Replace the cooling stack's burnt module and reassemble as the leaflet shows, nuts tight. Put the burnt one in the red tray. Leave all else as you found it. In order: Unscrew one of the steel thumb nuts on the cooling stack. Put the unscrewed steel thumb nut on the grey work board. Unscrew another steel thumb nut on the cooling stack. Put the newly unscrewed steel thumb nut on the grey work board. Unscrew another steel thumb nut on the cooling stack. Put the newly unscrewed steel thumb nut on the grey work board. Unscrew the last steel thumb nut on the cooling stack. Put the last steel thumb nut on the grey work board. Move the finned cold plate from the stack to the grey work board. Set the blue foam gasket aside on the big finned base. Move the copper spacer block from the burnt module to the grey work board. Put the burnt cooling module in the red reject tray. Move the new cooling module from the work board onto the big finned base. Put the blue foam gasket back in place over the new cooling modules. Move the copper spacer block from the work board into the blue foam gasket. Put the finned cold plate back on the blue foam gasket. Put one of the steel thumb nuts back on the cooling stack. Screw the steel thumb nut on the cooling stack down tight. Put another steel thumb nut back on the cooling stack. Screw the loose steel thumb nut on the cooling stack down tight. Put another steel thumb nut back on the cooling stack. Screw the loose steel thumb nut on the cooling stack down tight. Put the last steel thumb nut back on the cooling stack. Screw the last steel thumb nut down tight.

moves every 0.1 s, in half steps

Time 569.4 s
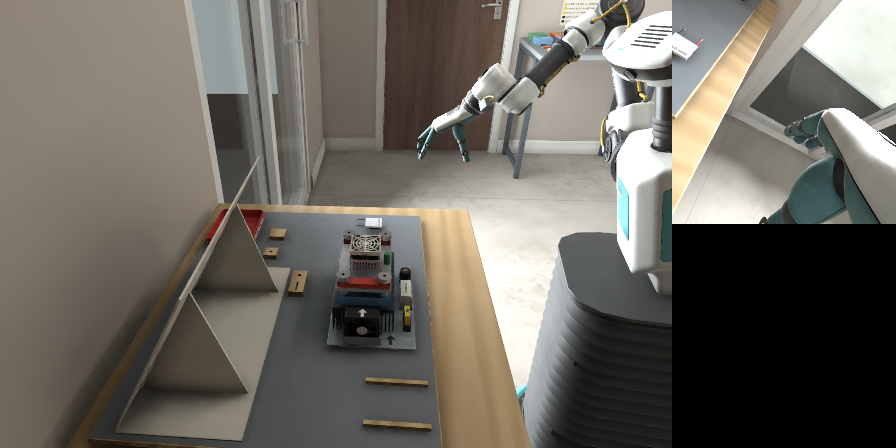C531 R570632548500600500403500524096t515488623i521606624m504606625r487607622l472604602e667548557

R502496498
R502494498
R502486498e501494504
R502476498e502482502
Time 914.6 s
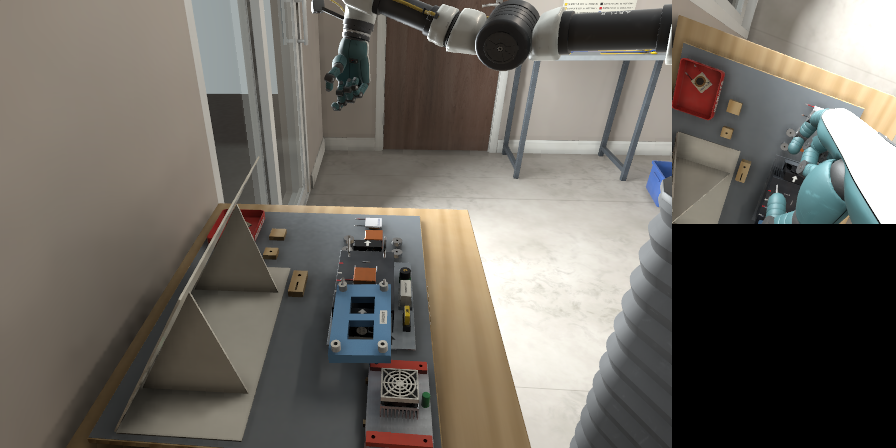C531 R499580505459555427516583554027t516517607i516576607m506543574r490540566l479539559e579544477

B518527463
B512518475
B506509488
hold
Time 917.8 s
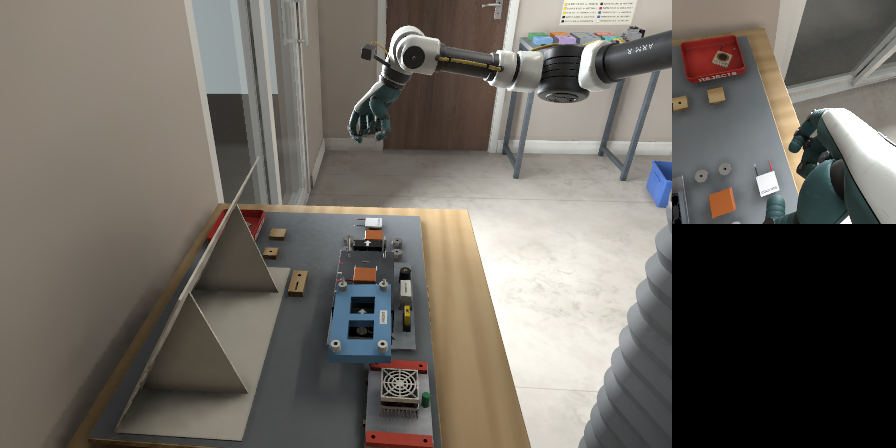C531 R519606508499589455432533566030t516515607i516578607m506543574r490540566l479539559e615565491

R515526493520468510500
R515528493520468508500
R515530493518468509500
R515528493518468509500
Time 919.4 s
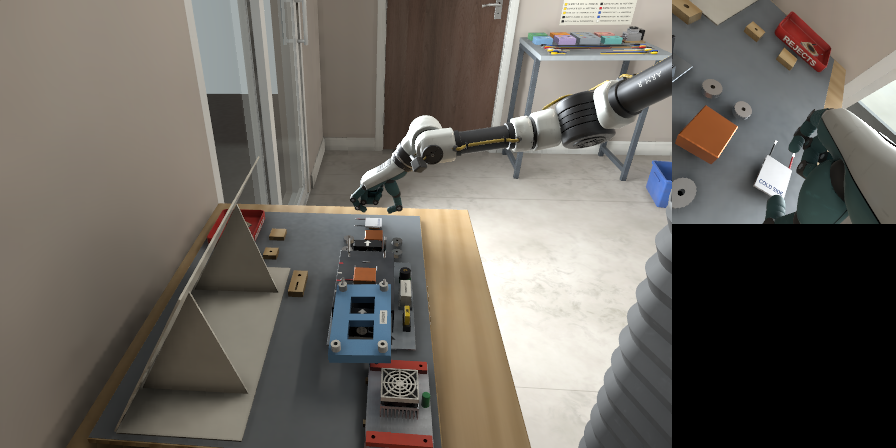C531 R523649504499600500400499509030t516515607i516578607m506543574r490540566l479539559e624585481

hold
hold
R495516505500500498500
R490534510
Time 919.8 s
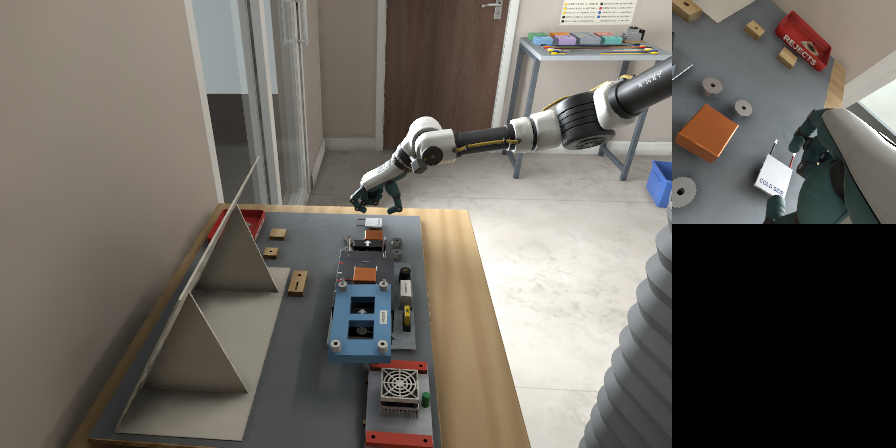C531 R523650504499600500400499509030t516515607i516578607m506543574r490540566l479539559e622586480

R491540506
R496532501
R502516498
hold
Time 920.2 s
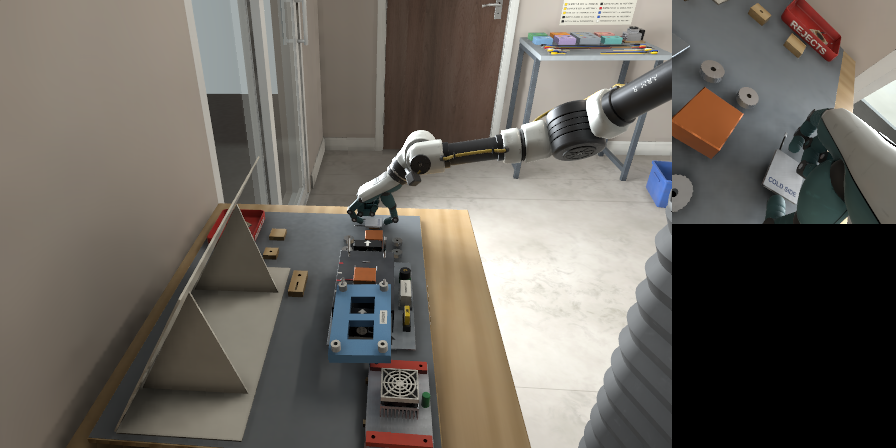C531 R521658505500600500400500509030t516515607i516578607m506543574r490540566l479539559e617588474

R504496497
hold
Rt500505499i500495500
hold
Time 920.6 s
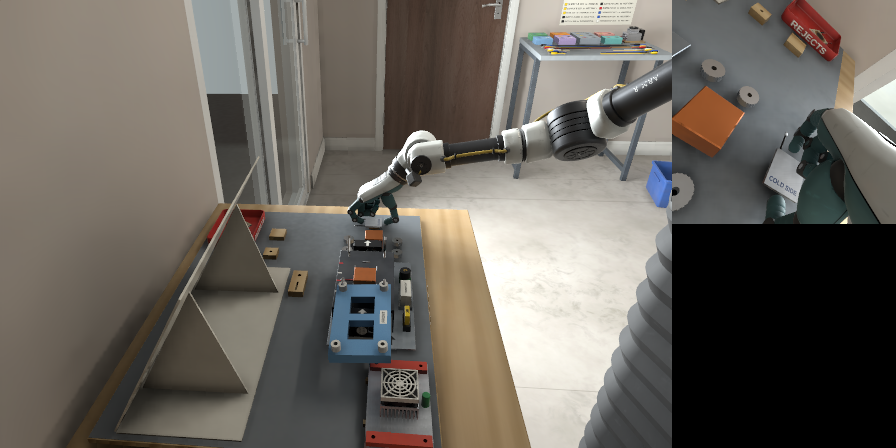C531 R521658505500600500400500509029t516516607i516577607m506543574r490540566l479539559e617588474

Ri500495500
Rt500504500i500496500
hold
Ri500498500
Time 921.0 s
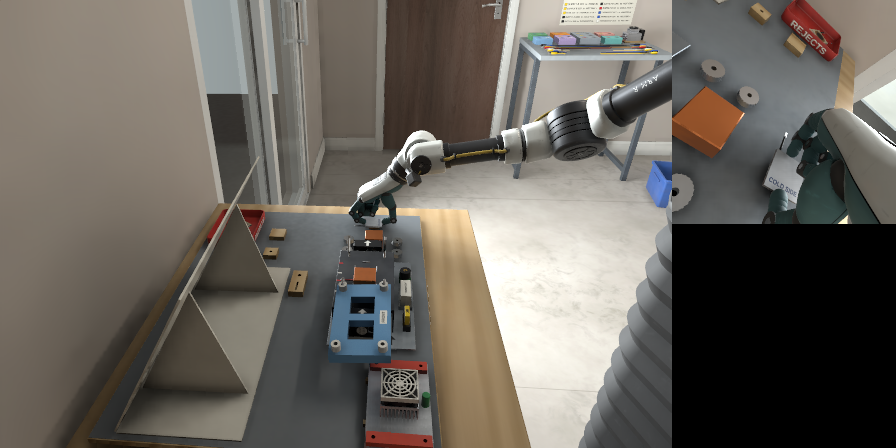C531 R521658505500600500400500509021t516521606i517572608m506543574r490540566l479539559e617588474

Rt500499500
Rt500501499i500496499m500500498r500500498l500500499
Rt500504499i501494498m500500497r500500497l500500497
Rt500503499i500496499m500500497
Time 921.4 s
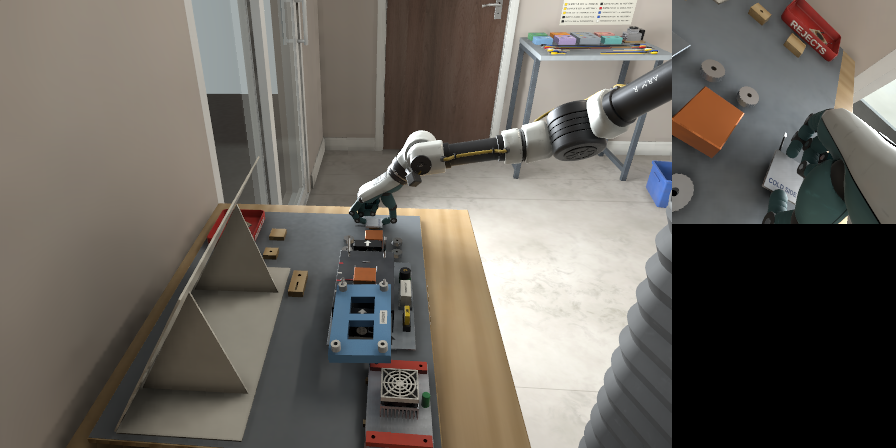C531 R521658505500600500400500509022t516521607i517571608m506544572r490540565l479539558e617588474

Rt501506498i501494498m500500497r500500497
Ri501493498m500500497r500500497l501501498
Rt500507498i501492498m500500497l501501498
R502496498m500500497r500500497l501501498
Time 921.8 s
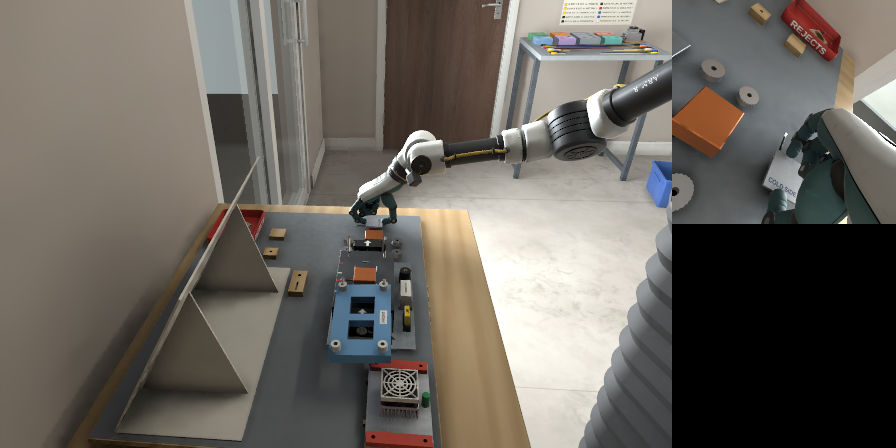C531 R521658505500600500400500509021t517521607i517571608m506544569r490540561l479540555e617588474

Rm500500497l500500498
Rm500500497r500501497l500500498
hold
Rm500501497r500501498l500501498
R500498498
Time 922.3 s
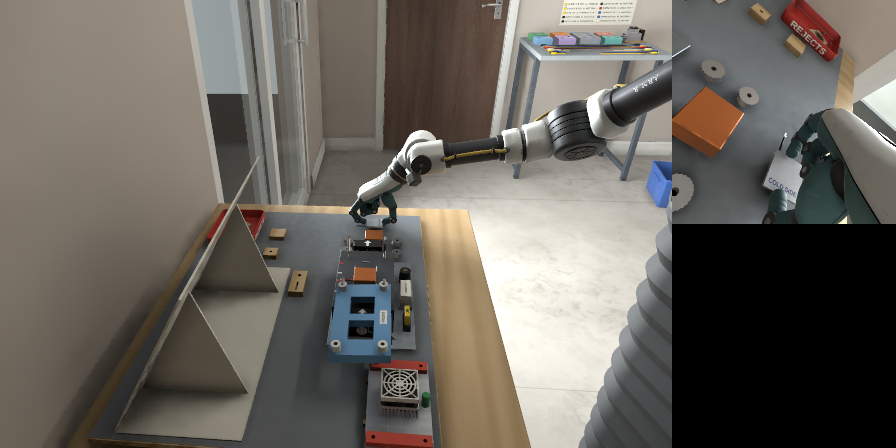C531 R521658505500600500400500509021t516521607i517571608m506544565r490541558l479541552e617588474

Rr499501499
hold
hold
R502484498r500501499
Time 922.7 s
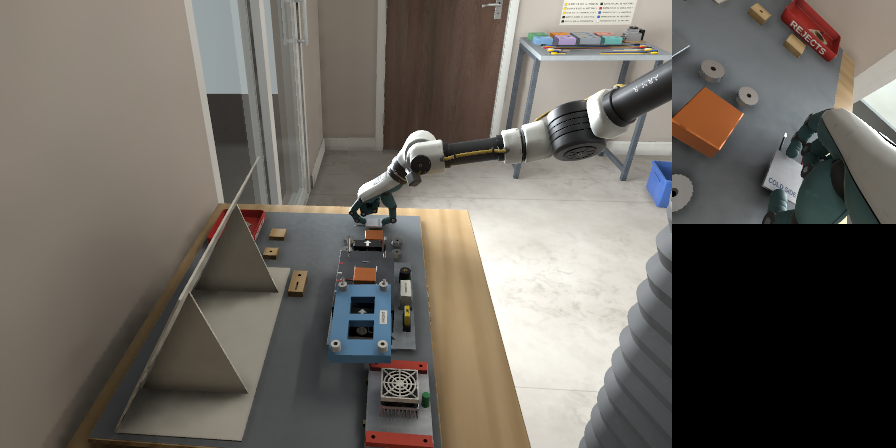C531 R521658505500600500400500509022t516521607i517571608m506545563r490542557l478541551e617588474

R502470498
R499448494
R495430485
R489412474
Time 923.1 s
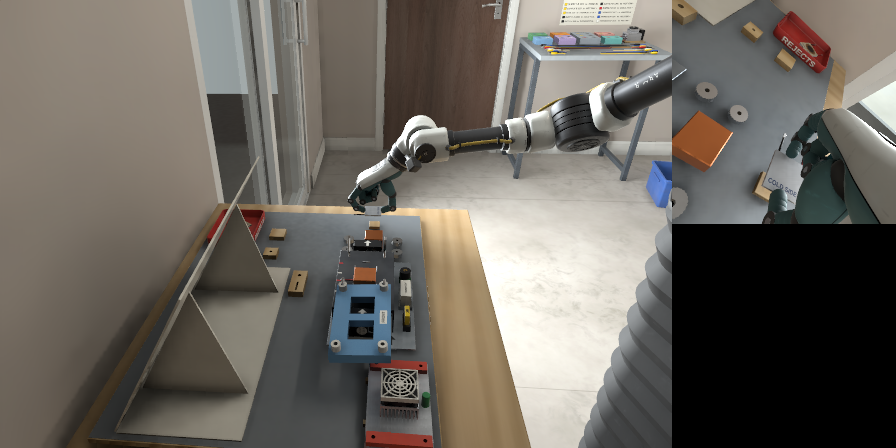C531 R520649504500600500400500509022t516521607i517571608m506545563r490542556l478541551e620586479

R484404462
R483406446
R484418430
R486440411
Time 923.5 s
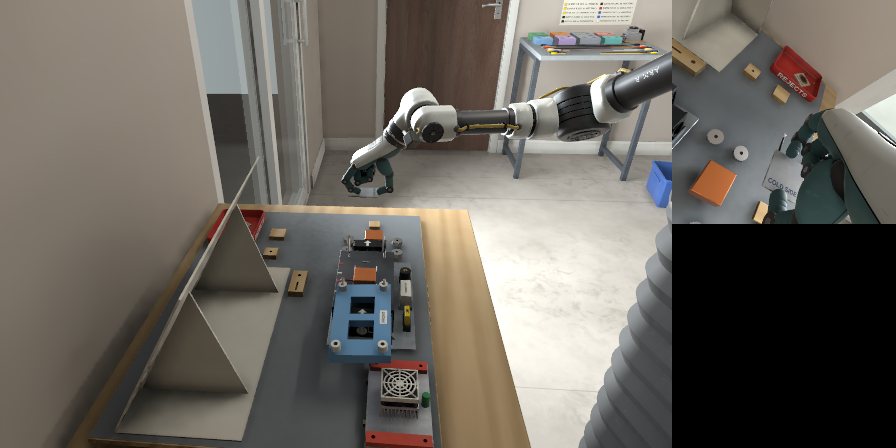C531 R517631494500600500400500510022t516521607i517571608m506545563r490542556l478541551e622582483

R488458398
R491478392
R492488389
R494492389
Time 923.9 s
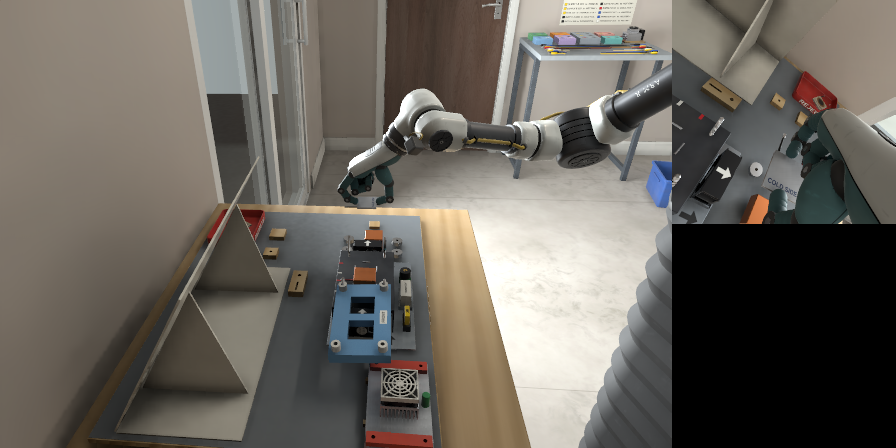C531 R515626472500600500400500510022t516521607i517571608m506545563r490542556l478541551e619591472

R494494391
R495494393
R494496399
R496504417
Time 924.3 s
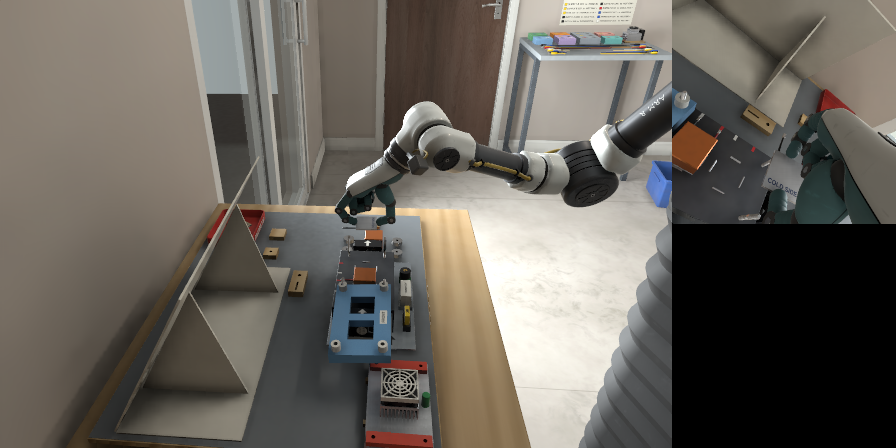C531 R513625448500600500400500510022t516521607i517571608m506545563r490542556l478541551e614601452

R498516437
R501536463
R502552481
R503554493
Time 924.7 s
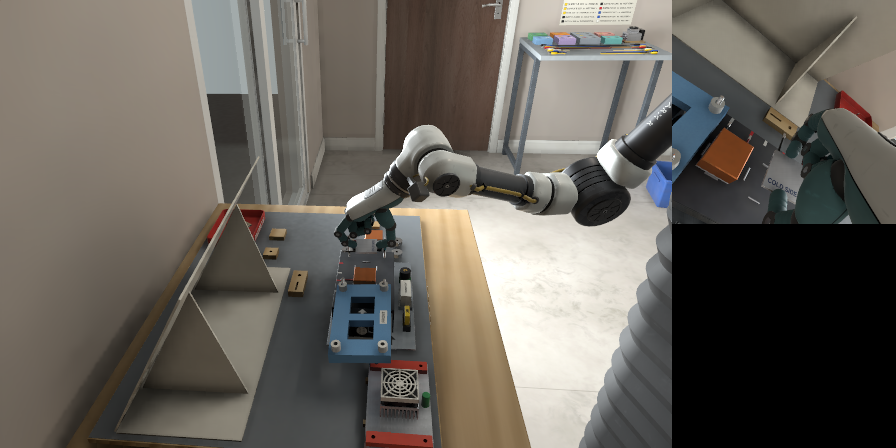C531 R513634441501600500400501509022t516521607i517571608m506545563r490542556l478541551e614605442

R502540498
R502520498
hold
hold
hold
